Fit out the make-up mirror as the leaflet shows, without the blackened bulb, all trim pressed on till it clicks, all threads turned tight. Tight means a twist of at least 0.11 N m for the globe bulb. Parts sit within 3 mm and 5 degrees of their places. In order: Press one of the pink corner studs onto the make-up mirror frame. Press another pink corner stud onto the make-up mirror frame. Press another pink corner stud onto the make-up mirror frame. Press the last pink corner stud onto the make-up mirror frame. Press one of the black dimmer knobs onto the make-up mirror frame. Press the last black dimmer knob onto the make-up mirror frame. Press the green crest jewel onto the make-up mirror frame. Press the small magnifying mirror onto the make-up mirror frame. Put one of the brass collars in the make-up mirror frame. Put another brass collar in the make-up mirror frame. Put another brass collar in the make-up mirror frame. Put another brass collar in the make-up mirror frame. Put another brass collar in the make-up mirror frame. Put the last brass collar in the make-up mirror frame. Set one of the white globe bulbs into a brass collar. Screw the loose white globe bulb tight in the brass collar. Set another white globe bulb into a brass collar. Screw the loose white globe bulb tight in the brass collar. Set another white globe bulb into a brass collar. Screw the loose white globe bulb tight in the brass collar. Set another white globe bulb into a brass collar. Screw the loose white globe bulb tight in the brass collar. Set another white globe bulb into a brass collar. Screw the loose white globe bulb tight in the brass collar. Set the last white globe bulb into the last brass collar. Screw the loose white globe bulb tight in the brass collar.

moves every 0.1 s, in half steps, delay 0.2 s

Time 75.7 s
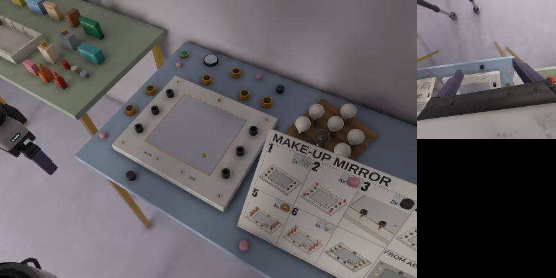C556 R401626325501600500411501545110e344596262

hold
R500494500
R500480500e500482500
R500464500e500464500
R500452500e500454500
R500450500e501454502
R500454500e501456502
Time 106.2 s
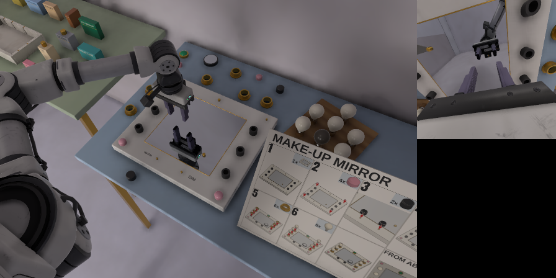C556 R466679391500600500415500552044e384610354

hold
B508501500
B523504501
B539508501
B550510501
B555511501
B555510501
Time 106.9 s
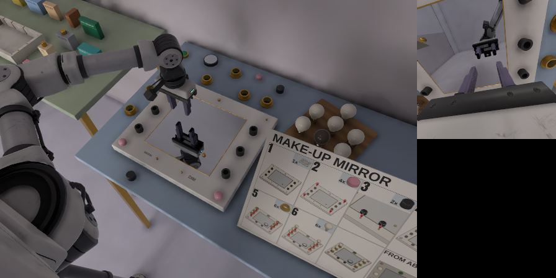C556 R469678398500600501415500552044e387610362

B548509501
B535507501
B519504500
hold
hold
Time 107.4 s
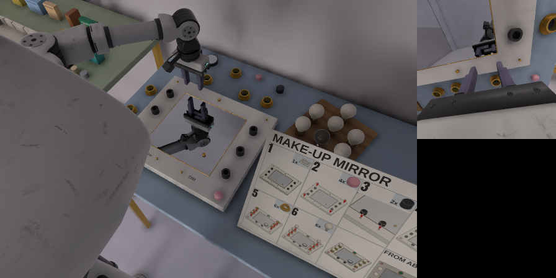C556 R478679425500600500414500552044e397610388

hold
hold
hold
hold
hold
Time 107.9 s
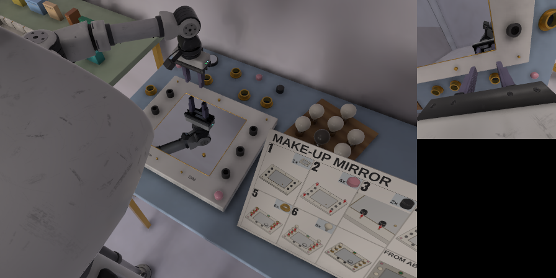C556 R478679425500600500414500552044e397610388

R496500509
R491500520500498500500
R486502534500486500500
R480502548500472500500
R474504561500464500500
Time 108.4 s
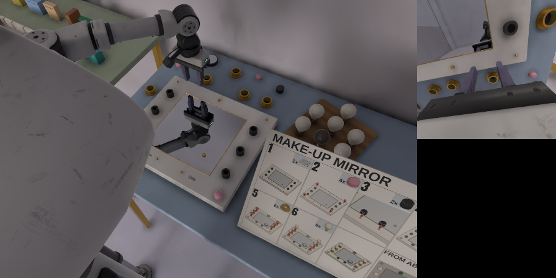C556 R477679429500600500412500548044e397610388

R470506570500462500500
R470510573500464500500
R468512574502464499500
R469514575502464499500
R469514575500464500500
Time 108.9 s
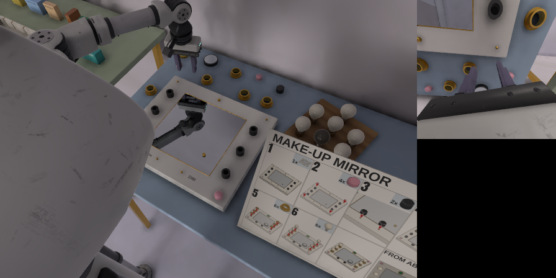C556 R469681447500600500401500517044e400612390

R470516570500464500500
R473518563503464501500
R479516550503468501500
R485510537500474500500
R490506525500482500500
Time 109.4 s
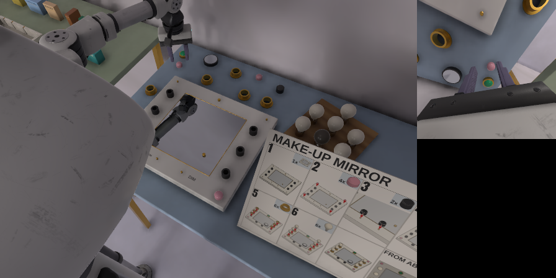C556 R461685464500600500401500485044e407614393

R495504515503490501500
R497502507
hold
R500500500500500500500
hold
hold
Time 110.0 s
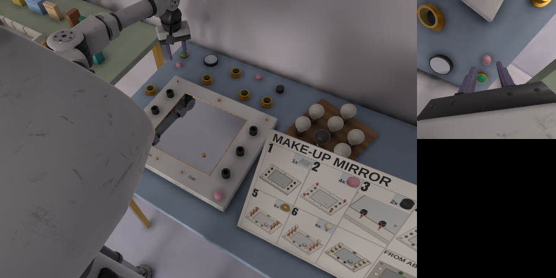C556 R460686467500600501403500476044e409615394

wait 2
R500508500
R499518498
R499530498
R499536498
R500536500
R498530501
R500520500
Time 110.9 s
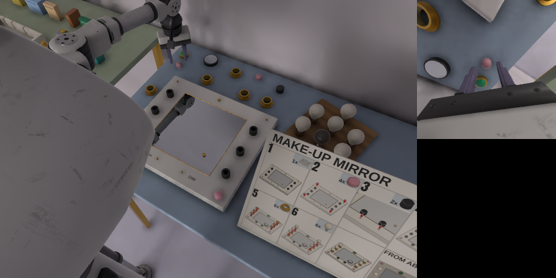C556 R460693467500600500403500476044e409619394

R500512500
hold
hold
hold
R500500500500500500460
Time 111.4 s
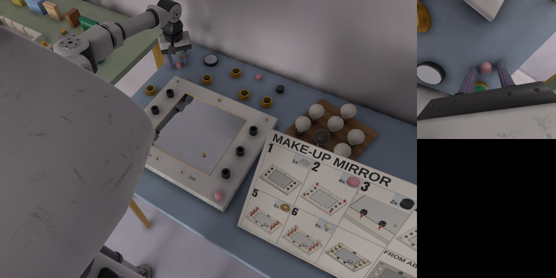C556 R460697467500600501403500476044e410620394

R500500500500500500460
R500500500500500500460
R500500500500500500460
R500500500500500500473
hold
R500494500
R500482500
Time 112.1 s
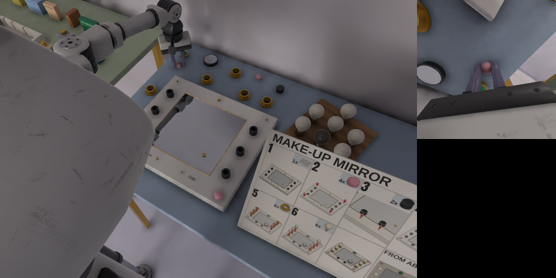C556 R460697467500600501403500476022e410620394

R500466493500502500500
R501452483500508500500
R500448462500512500500
R501452436500512500500e450482477
R502464419498512501500e443486469
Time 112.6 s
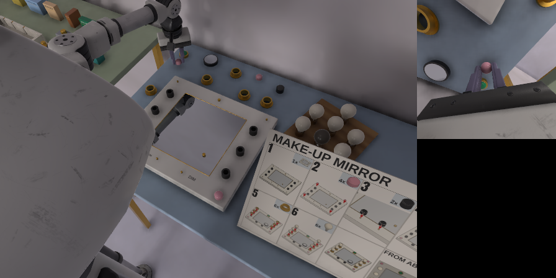C556 R460689465500600501402500480022e405615393

R501476415497512499500e449488470
R501486422497512499500e458490474
R503490440497510499500e468492478
R502496457498508501500e479494489
R500500474
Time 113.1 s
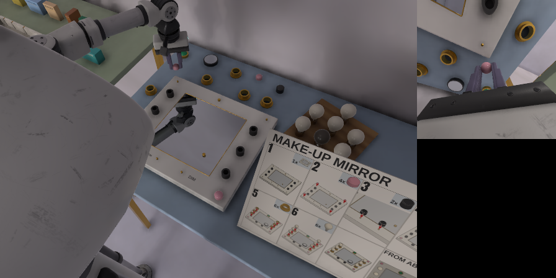C556 R460681445500600501400500490022e393612385

R501500486
hold
hold
hold
hold
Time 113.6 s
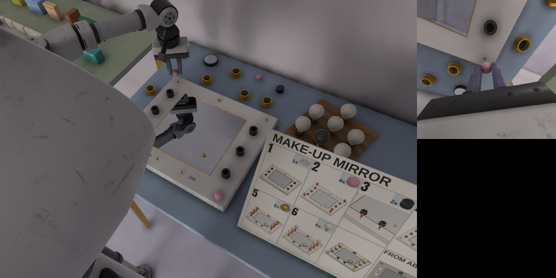C556 R461681440499600500400500493022e391611384

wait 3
R501504497
R501510494
R502514492
R504518491
R503516493
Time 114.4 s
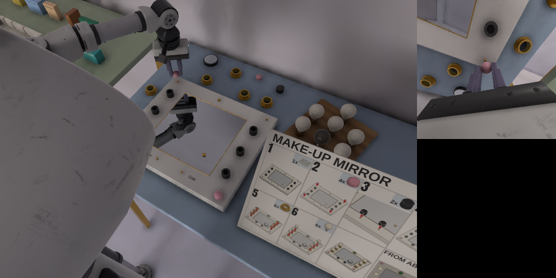C556 R461682439499600500400499493022e391612384

R502514496
R501510497
R501510497
R500510500
R500512500
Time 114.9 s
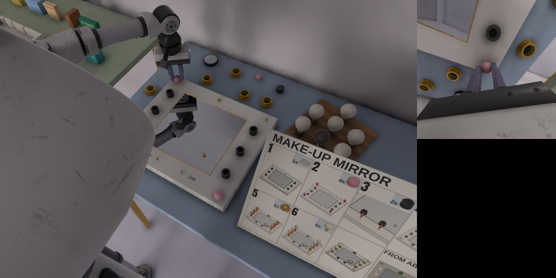C556 R461686438500600500400500493022e391614384

R500514500
R500514500
R500512500
R500516500
R500522500
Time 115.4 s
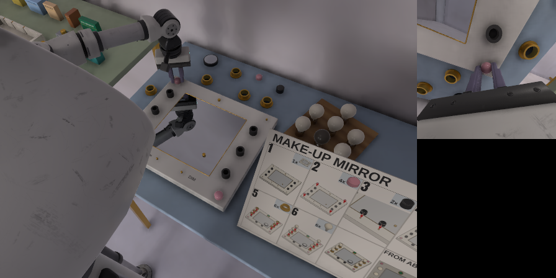C556 R461688438500600500400500493022e391615384

R500526500
hold
hold
R500518500
R500510500
R500504500499500498500
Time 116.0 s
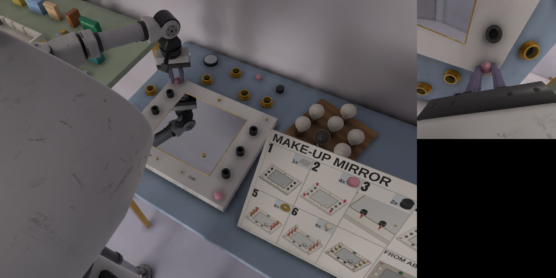C556 R461689438499600501400500493022e391615384

R500500500
hold
R501498502500500500500
hold
hold
R500498500500500500522
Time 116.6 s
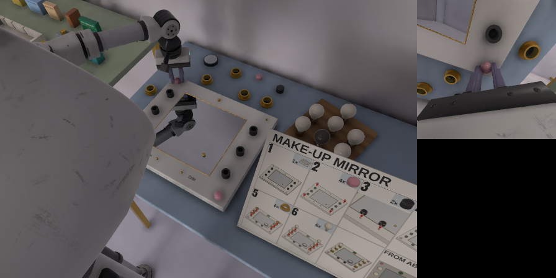C556 R461689438500600500400500493022e391615384

hold
hold
hold
hold
hold
R500494500
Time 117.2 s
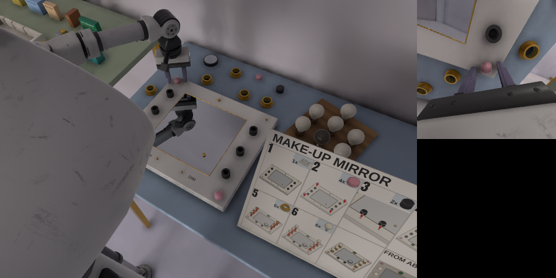C556 R461688438500600500400500493044e391615384

R500482500
R507466500502502499500
R520452502503506501500
R544456506503508501500
R575472508503508501500
R596490511504510500500
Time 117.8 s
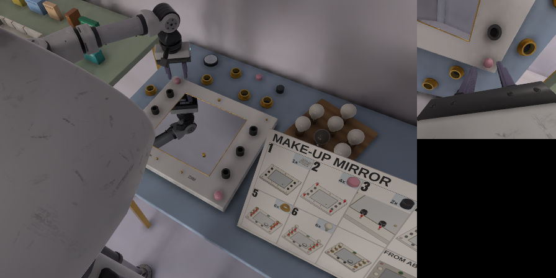C556 R463682438500600501400500495044e391611384

R603500512504510500500
R605504511504508500500
R605506511504508500500
R606508512503510498500
R605510511503510498500
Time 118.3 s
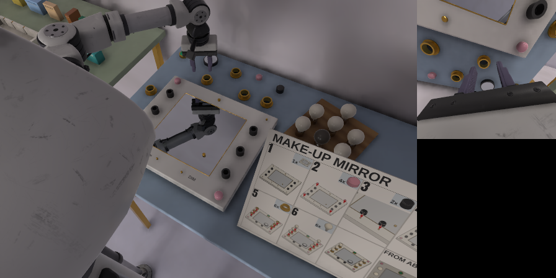C556 R487679441500600504400500503044e409610394

R605514511504510500500e594518522
R605516511504508500500
R601518511504508500500
R593518511504508500500
R580516507503510498500
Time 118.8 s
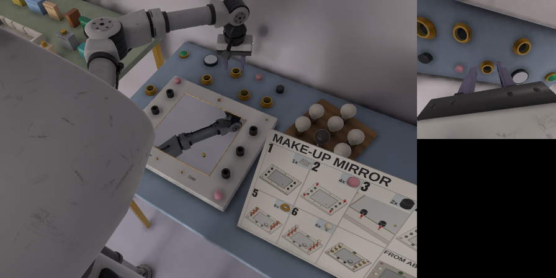C556 R515682444500600507401500512044e434613401

R562514506503508498500
R542510507503506498500
R526506505
R513502502
hold
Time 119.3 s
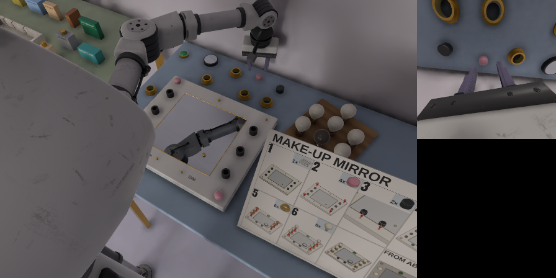C556 R534686446502599510402500519044e453616402

R500500500
hold
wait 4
R500508500
R500518500
R500532500
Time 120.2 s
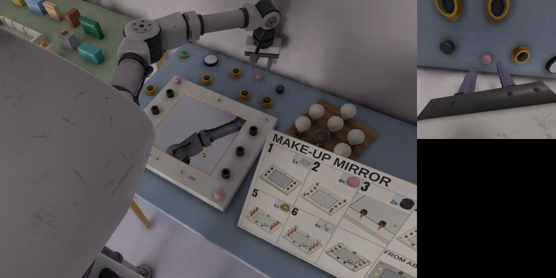C556 R535686446502599510402500519044e454616402

R498538501
R498536501
R501528502
R500520500
R500512500
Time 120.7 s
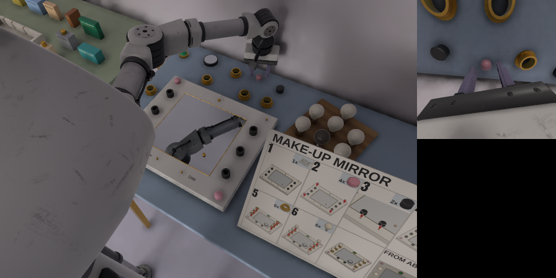C556 R535695446502599510402500519044e455620401

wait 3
R500500500
R500500500500500500460
R500500500500500500460
R500500500500500500460
R500500500500500500460
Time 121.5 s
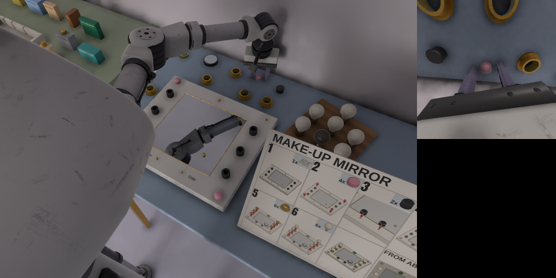C556 R535697446502599510402500519042e455621401

R500500500500500500473
hold
R500498500
R500488500
R501474497500502500500
R502458487500506500500
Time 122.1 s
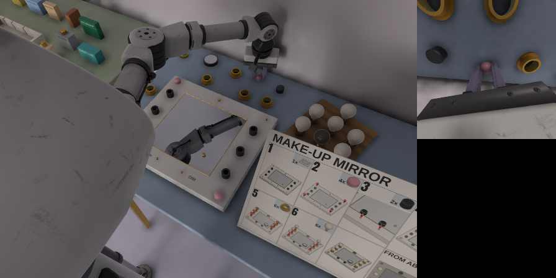C556 R535696446502599510402500519022e455621401

R499446472500510500500
R501444448500514500500
R501450425500514500500
R503456409500514500500
R501462403498514501500e472482501
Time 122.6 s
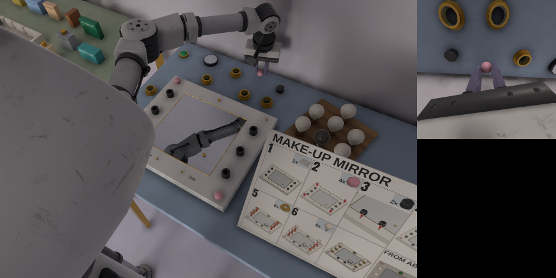C556 R535686441503599510403500526022e450615402

R500464401498514501500e484484501
R502468400498514501500e488486500
R503470402498514501500
R503478402498514501500
R503496409500514500500
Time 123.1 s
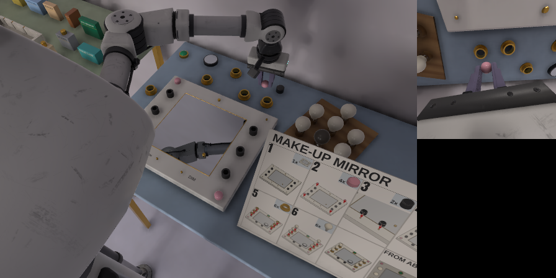C556 R536674413504599510408500539022e444608402

R501516422500514500500
R500534451498512501500
R502542480498510501500
R502534496
R500520500
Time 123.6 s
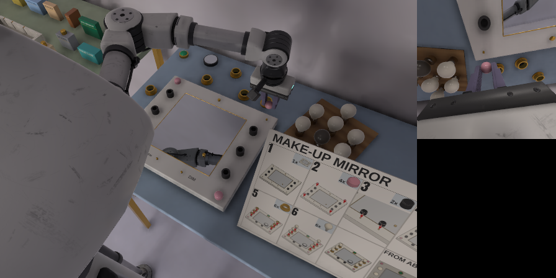C556 R537677394505599510413500550022e445610402

R500508500500502500500
hold
R500500500
hold
hold
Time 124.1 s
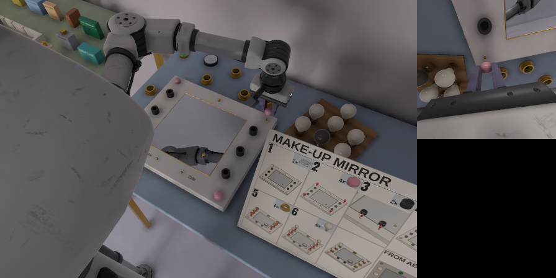C556 R537681394505599509415500552022e445611402

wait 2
R499504498
R497508495
R498514492
R496518490
R498518492
R498514497
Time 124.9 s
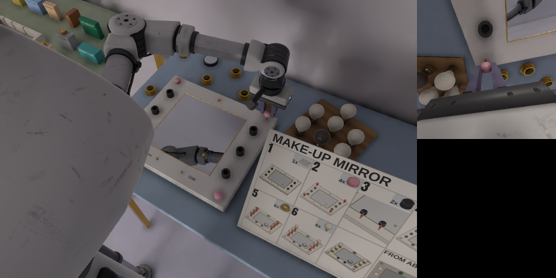C556 R536683393505599509415500552022e445612402

R500510500
R500510500
R500510500
R500512500
R500514500
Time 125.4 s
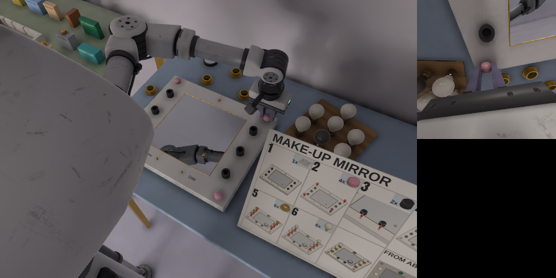C556 R536686392505599509415500552022e445614402

R500514500
R500512500
R500516500
R500522500500500500500
R500526500
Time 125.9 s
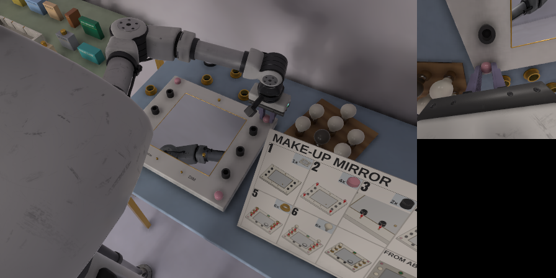C556 R536688392506599509414500552022e445615402

hold
hold
R500516500
R500510500
R500504500
R500500500
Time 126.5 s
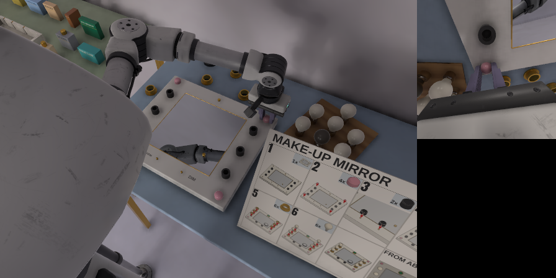C556 R536689392506599510414500552022e445615402

R500498500
hold
hold
R500498500500500500525
hold
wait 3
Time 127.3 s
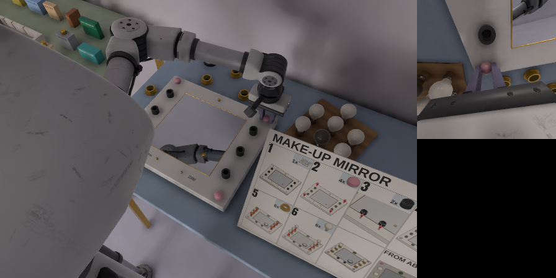C556 R536689392506599509414500552022e445615402

hold
hold
hold
R500494500
R500482500e500498500
R500464500498498501500
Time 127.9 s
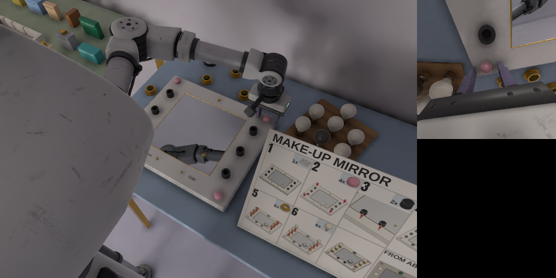C556 R536688392506599509414500552047e445614402

R499444498497492502500
R506432513497488502500
R517434539497488502500
R528452565495488503500
R538476585495488503500
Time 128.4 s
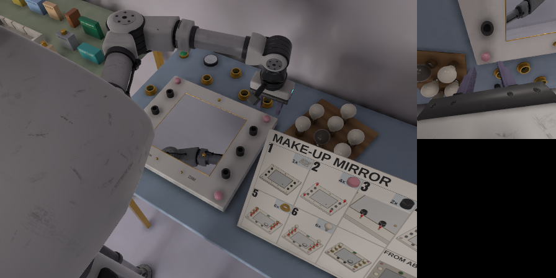C556 R537674396504600507411500546047e446608402

R541502594496488500500
R542524594496488500500
R537540587497488502500
R533550576497488502500
R528552560498490501500
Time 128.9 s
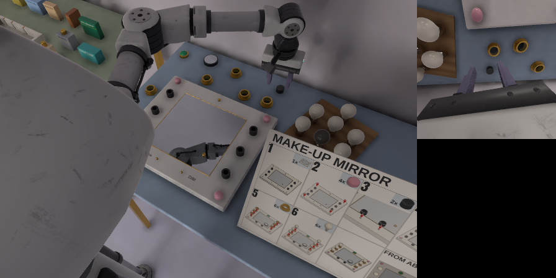C556 R546674417501600503407500536047e455609402

R519548542498490501500
R511536526500492500500
R507524515
R504512510
R500506504500500500500
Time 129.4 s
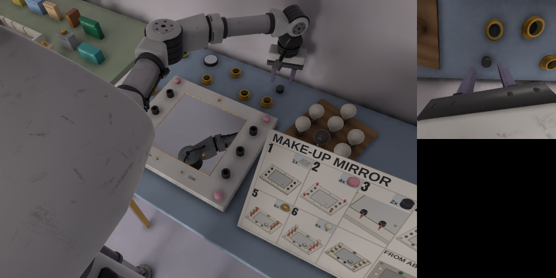C556 R552685429500600500404500528047e467615399

R501502502
hold
hold
hold
hold
hold
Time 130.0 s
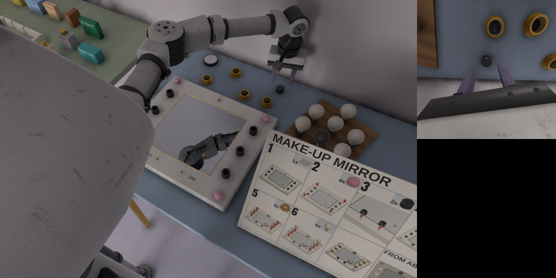C556 R552686430500600500404500528047e468616399

R500508500
R500518500
R500530500
R500538500
R500536500
R500528500
R500518500
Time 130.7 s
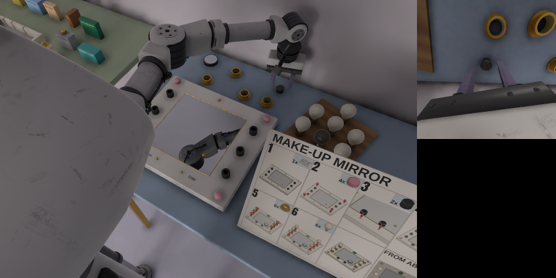C556 R552693430500600500404500528047e469620398

R500512500
hold
hold
hold
R500500500500500500460
